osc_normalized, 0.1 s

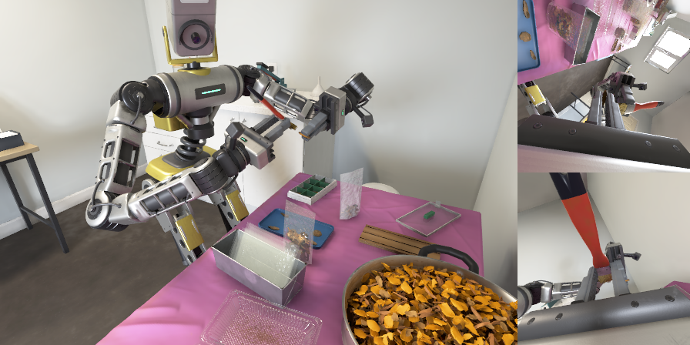R 429 -63 335, 16 92 36, 97 -7 -25, 25. L 458 9 293, -18 -89 -42, 19 -45 87, 8. Base. Camera 845 -591 520, -62 66 -42, 74 67 -4

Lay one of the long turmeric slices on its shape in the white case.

[0.000, 0.000, 0.000, 0.000, 0.000, 0.000, 0.73, 0.000, 0.000, 0.000, 0.000, 0.000, 0.000, 0.87, 0.000, 0.000, 0.000]
